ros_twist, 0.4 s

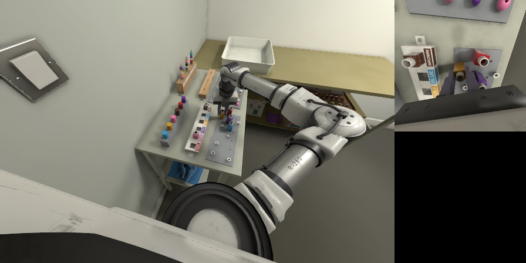R 767 29 48, 0 -1 -100, 24 -97 1, 24. Camera 242 20 544, 59 16 -79, 27 -96 0

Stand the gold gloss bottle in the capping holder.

twist: {linear: {x: -0.027, y: 0.034, z: 0.040}, angular: {x: 0.00, y: 0.00, z: -0.09}}
gripper: {position: 0.018}
